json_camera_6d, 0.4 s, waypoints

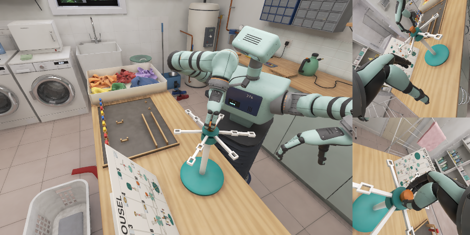R 120 23 561, -3 79 61, -43 54 -72, 22, tips 10 20 104, 19 55 105, 3 55 105. L 324 105 436, -2 80 59, 97 15 -17, 81, tips 13 10 103, 18 -89 104, 3 -90 105. Base. Camera 647, 2 -80 -60
{"right": {"position": [0.120, 0.023, 0.561], "rotation": [0.903, 0.279, -0.326, -0.429, 0.542, -0.723], "gripper": 0.022, "thumb": [0.010, 0.020, 0.104], "index": [0.019, 0.055, 0.105], "middle": [0.003, 0.055, 0.105]}, "left": {"position": [0.324, 0.105, 0.436], "rotation": [0.223, -0.574, 0.788, 0.975, 0.151, -0.166], "gripper": 0.081, "thumb": [0.013, 0.010, 0.103], "index": [0.018, -0.089, 0.104], "middle": [0.003, -0.090, 0.105]}, "base": [0.000, 0.000, 0.000]}

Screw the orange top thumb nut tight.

{"right": {"position": [0.120, 0.023, 0.560], "rotation": [0.767, 0.403, -0.499, -0.641, 0.447, -0.624], "gripper": 0.008, "thumb": [0.017, 0.038, 0.099], "index": [0.017, 0.040, 0.101], "middle": [0.003, 0.049, 0.103]}, "left": {"position": [0.324, 0.106, 0.436], "rotation": [0.223, -0.573, 0.789, 0.975, 0.150, -0.166], "gripper": 0.081, "thumb": [0.013, 0.010, 0.103], "index": [0.018, -0.089, 0.104], "middle": [0.003, -0.090, 0.105]}, "base": [0.000, 0.000, 0.000]}
